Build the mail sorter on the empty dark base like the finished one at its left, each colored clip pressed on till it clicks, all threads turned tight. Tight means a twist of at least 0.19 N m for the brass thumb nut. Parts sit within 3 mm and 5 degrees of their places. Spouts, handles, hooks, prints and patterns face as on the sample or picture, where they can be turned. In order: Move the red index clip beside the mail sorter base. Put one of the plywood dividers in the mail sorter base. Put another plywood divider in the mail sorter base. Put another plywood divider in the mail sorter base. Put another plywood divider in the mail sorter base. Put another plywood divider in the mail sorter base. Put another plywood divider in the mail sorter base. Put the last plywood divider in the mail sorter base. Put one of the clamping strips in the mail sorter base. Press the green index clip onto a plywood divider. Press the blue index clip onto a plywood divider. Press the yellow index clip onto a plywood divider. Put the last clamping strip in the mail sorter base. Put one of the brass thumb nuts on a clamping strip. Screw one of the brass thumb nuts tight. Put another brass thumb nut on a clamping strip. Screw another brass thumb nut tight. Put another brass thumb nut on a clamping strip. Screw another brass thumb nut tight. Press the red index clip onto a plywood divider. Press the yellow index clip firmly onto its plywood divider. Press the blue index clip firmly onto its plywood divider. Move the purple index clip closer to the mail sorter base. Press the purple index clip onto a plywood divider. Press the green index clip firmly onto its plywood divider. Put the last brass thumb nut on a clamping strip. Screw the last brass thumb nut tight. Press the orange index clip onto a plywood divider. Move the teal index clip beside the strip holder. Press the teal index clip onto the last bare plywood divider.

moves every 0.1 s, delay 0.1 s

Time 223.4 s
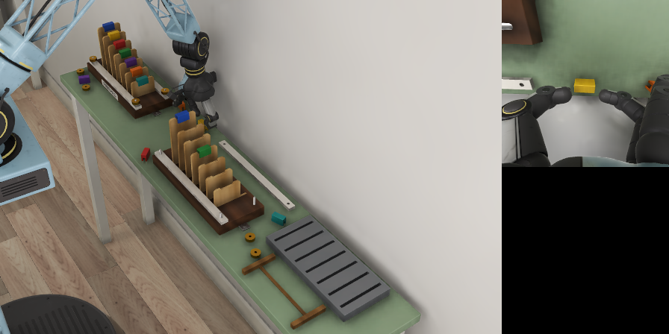C540 R465816685508600505444500583037t500469658i530619662m500530660r470625657e423652630

R500504499t500503500m500495500
Rt500498500m500495500e498500502
Rt500501499i500505496m500495498r500498502
Ri500503497r500496503
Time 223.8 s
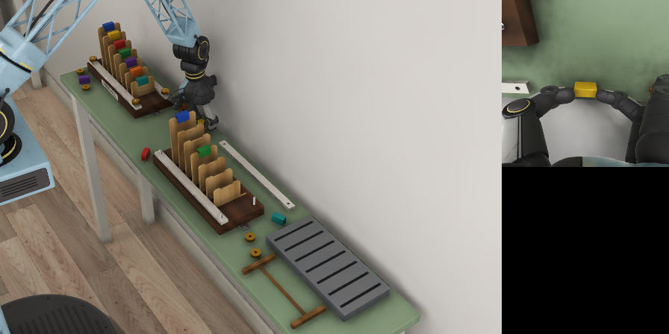C540 R465818685508600505444500583032t500471658i530619662m500526661r470625657e423653630

Rt500504499i500502498m500495498r500496504
hold
Ri500502498r500497503
R500499500r500498501
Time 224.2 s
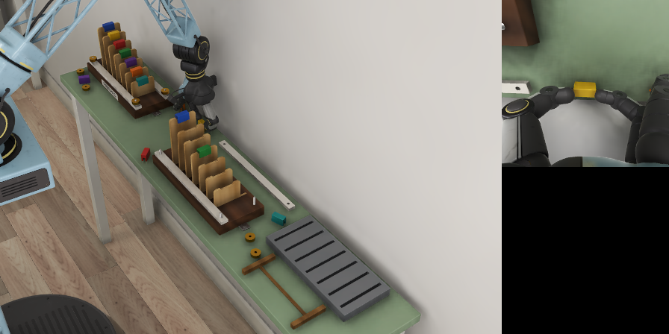C540 R465818685508600505444500583031t500471658i530617663m500525660r470621660e423653631

R500494500r500500499
R499488499500501500500
R497481496500503500500
R494476492500506500500t500504498i500504497m500494498r500504496
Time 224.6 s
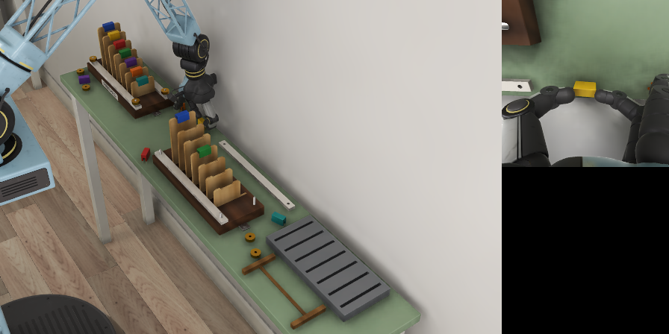C540 R465815685508600505445500583030t500471658i530616664m500525660r470616665e421649629

R490469486500510500500t500505498m500493497
R486463480500514500500t500506498i500503498m500492497r500504497
R484458476500517500500
R483457474500518500500t500507497m500491497r500504497
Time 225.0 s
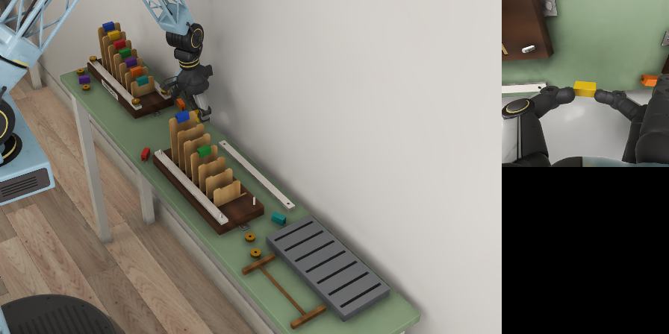C540 R460802678509599504459500591029t500472658i530619662m500524660r470616665e411636622

R483458475500518501500i500499500m500490496
R485461476499518501500
R490466477499518501500t500508496i500497502m500488495r500499501
R495472479499519500500t500509496i500494504
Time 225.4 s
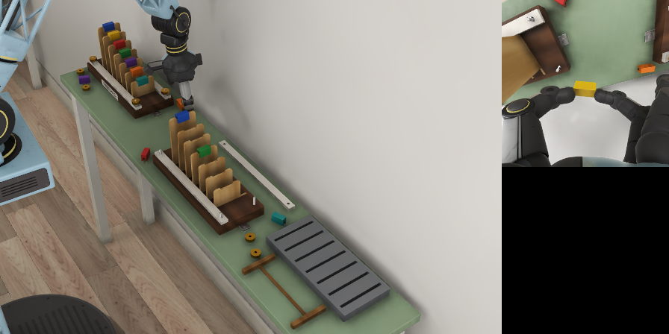C540 R455787669510599503480499598029t500472658i530617663m500524660r470619662e401626615

R501478479499519500500m500487495
R503482481499519500500t500510495i500495504m500486494r500498501
R505484482499518500500
R505484482500518500500t500511494i500497502m500485493r500499501
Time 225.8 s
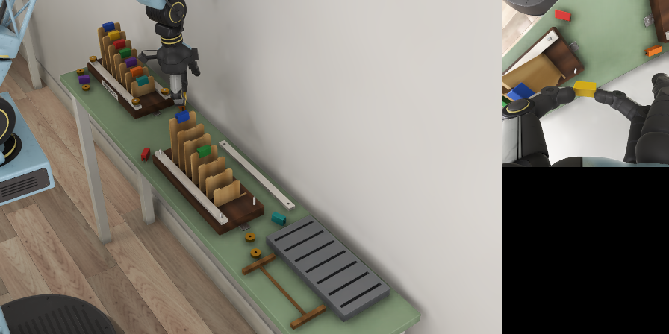C540 R454776660510599499510500599029t500472659i530612667m500524660r470616664e392619609

R505484482500518500500m500484493r500495503
R505484482500518500500
R505485483499518500500t500512494i500498501m500482492r500497502
R505485483499518500500t500513494r500495503
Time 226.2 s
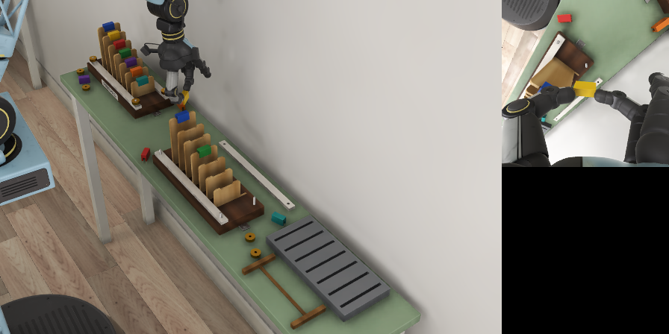C540 R456770652510599497535499594029t500472658i530609669m500524660r470611667e387616605

R505484482500518500500
R505485481500518500500t500514493i500498502m500481491r500495503
R506489478500519500500t500514492i500497502m500480490r500496502
R507496474499519500500
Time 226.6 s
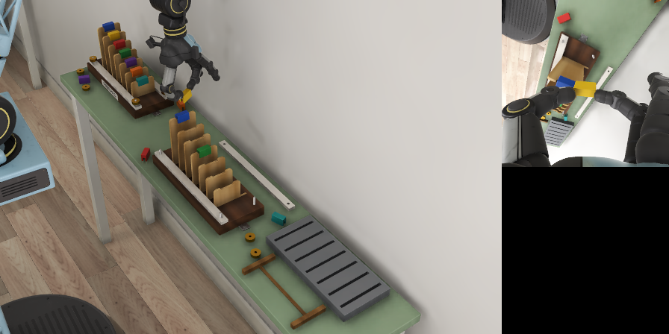C540 R458764646509599495555499583028t500472659i530608669m500524660r470608670e385614602

R509507468499518500500t500515491m500478489r500497502
R509516464500517500500t500516491i500498501e508503503
R508520467500514500500e510505504
R506518473500511500500i500498501m500476488r500498501
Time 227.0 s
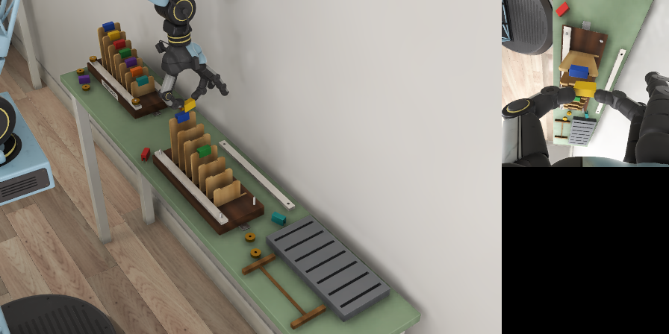C540 R461767631507600493577499564029t500472659i530604672m500524660r470604672e387614602

R503515483500507500500
R502512493t500517490i500497501m500475487r500497501
R501507499
R500503500t500518490i500497501m500474486r500498501
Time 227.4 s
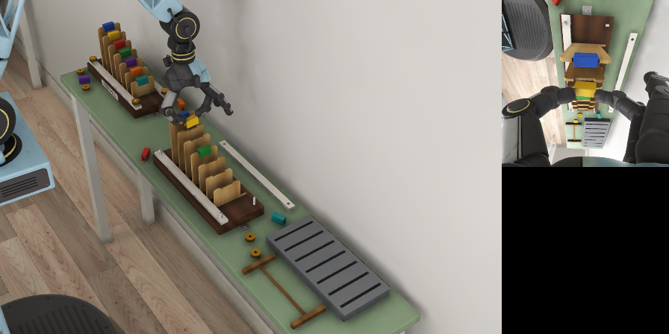C540 R463773626506600493582499557028t500472659i530602673m500524660r470601673e390616603

hold
Rt500519489i500498501m500472485r500498501
hold
R498502501499499501500t500520488i500498502m500471484r500497501
